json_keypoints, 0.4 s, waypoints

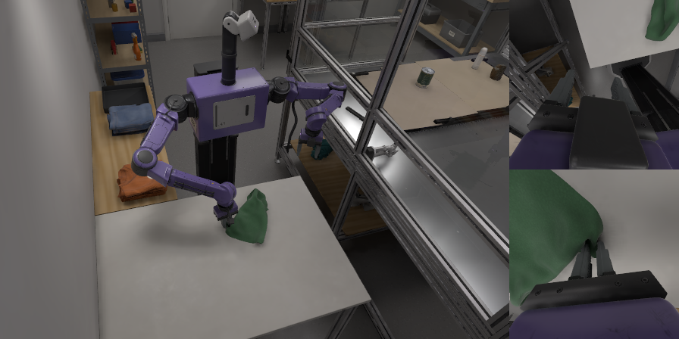R 447 -153 13, 0 5 -100, 8 -100 -5, 15. L 360 270 231, 0 0 -100, -50 -87 0, 71. Base. Camera 1357 -528 1329, -63 34 -70, 41 91 7
{"right": {"points": [447.9, -159.2, 132.7, 446.0, -136.0, 13.7, 448.9, -170.8, 12.0]}, "left": {"points": [360.3, 269.5, 350.7, 337.6, 230.4, 230.7, 382.9, 308.7, 230.7]}, "base": [0.0, 0.0, 0.000]}

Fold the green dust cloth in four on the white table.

{"right": {"points": [447.6, -152.7, 131.6, 445.8, -132.2, 12.6, 448.1, -159.1, 11.0]}, "left": {"points": [360.8, 270.6, 350.0, 338.4, 231.1, 230.1, 383.8, 309.5, 230.0]}, "base": [0.1, 0.0, 0.000]}
